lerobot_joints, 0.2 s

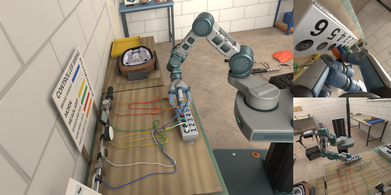R joints 60 -46 40 113 -68 34 -78, 446 55 84, -15 84 -53, -10 52 85, 0, tips 0 18 133, 10 0 157, 0 -20 97, -11 0 158. Torso joints 542. Base. Camera 439 866 790, 17 -78 -60, -98 -12 -12
{"j1.pos": 60.4, "j2.pos": -45.8, "j3.pos": 40.3, "j4.pos": 112.9, "j5.pos": -68.0, "j6.pos": 33.7, "j7.pos": -77.5, "grip.pos": 0, "thumb_x.pos": 0.0, "thumb_y.pos": 18.4, "thumb_z.pos": 132.6, "index_x.pos": 9.8, "index_y.pos": 0.0, "index_z.pos": 156.9, "middle_x.pos": 0.0, "middle_y.pos": -19.5, "middle_z.pos": 97.0, "ring_x.pos": -10.5, "ring_y.pos": 0.0, "ring_z.pos": 158.3, "t1.pos": 542.0, "forward.pos": 0.0, "left.pos": 0.0, "turn_left.pos": 0.0}

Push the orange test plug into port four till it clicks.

{"j1.pos": 60.5, "j2.pos": -45.9, "j3.pos": 41.6, "j4.pos": 112.8, "j5.pos": -67.0, "j6.pos": 33.3, "j7.pos": -78.7, "grip.pos": 0, "thumb_x.pos": 0.0, "thumb_y.pos": 25.1, "thumb_z.pos": 126.4, "index_x.pos": 1.2, "index_y.pos": 0.0, "index_z.pos": 152.8, "middle_x.pos": 0.0, "middle_y.pos": -23.4, "middle_z.pos": 98.0, "ring_x.pos": -2.2, "ring_y.pos": 0.0, "ring_z.pos": 153.2, "t1.pos": 541.4, "forward.pos": 0.0, "left.pos": 0.0, "turn_left.pos": 0.0}
